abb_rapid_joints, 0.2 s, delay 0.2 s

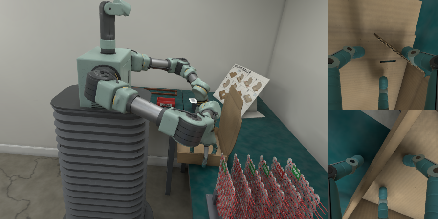R joints 79 29 -94 101 -134 102 132, 480 -120 19, 0 -4 -100, 2 100 -4, 76, tips 0 -46 147, 40 23 147, -40 23 146. L joints 82 32 -97 106 -143 96 81, 518 143 35, 23 5 -97, 81 55 22, 71, tips 0 44 146, 38 -22 146, -37 -21 146. Torso joints 340. Base. Camera 289 -1048 661, 0 91 -41, 100 3 7
T_ROB_R: MoveAbsJ [78.7,28.8,-93.8,100.7,-134.1,102.2,132.3], vmax, fine, tool0;
T_ROB_R: g_MoveTo 76.4;
T_ROB_R: Set_thumb [0.0,-46.4,146.5];
T_ROB_R: Set_index [40.3,22.5,146.5];
T_ROB_R: Set_middle [-40.2,22.6,146.5];
T_ROB_L: MoveAbsJ [82.1,32.4,-97.2,105.8,-142.6,96.3,81.5], vmax, fine, tool0;
T_ROB_L: g_MoveTo 71.2;
T_ROB_L: Set_thumb [0.0,43.8,145.5];
T_ROB_L: Set_index [38.0,-22.0,146.0];
T_ROB_L: Set_middle [-37.4,-21.4,145.6];
Set_torso [339.9];
Set_base [0.0,0.0,0.0];

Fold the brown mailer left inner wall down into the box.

T_ROB_R: MoveAbsJ [78.2,28.1,-94.8,100.1,-135.1,102.1,132.8], vmax, fine, tool0;
T_ROB_R: g_MoveTo 76.7;
T_ROB_R: Set_thumb [0.0,-46.6,146.5];
T_ROB_R: Set_index [37.3,25.6,148.5];
T_ROB_R: Set_middle [-39.8,25.0,147.1];
T_ROB_L: MoveAbsJ [81.9,23.9,-97.0,104.0,-143.9,99.5,85.8], vmax, fine, tool0;
T_ROB_L: g_MoveTo 69.7;
T_ROB_L: Set_thumb [0.0,42.6,146.1];
T_ROB_L: Set_index [37.7,-21.8,146.0];
T_ROB_L: Set_middle [-37.1,-21.3,145.6];
